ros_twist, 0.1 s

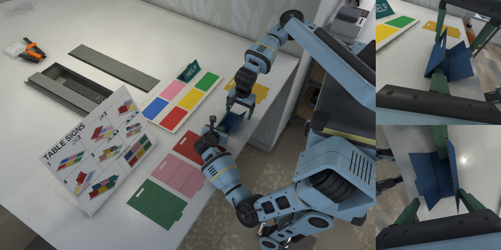R 378 -156 50, 2 0 -100, 100 -8 2, 96. L 417 -64 15, -5 -88 -47, -100 5 0, 0. Base. Camera 163 835 1141, 27 -58 -77, -90 -43 0

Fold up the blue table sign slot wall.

right_twist: {linear: {x: 0.084, y: -0.004, z: -0.008}, angular: {x: -0.04, y: -0.62, z: 0.00}}
right_gripper: {position: 0.056}
left_twist: {linear: {x: 0.000, y: 0.000, z: 0.000}, angular: {x: 0.00, y: 0.00, z: 0.00}}
left_gripper: {position: 0.000}
cmd_vel: {linear: {x: 0.000, y: 0.000}, angular: {z: 0.00}}
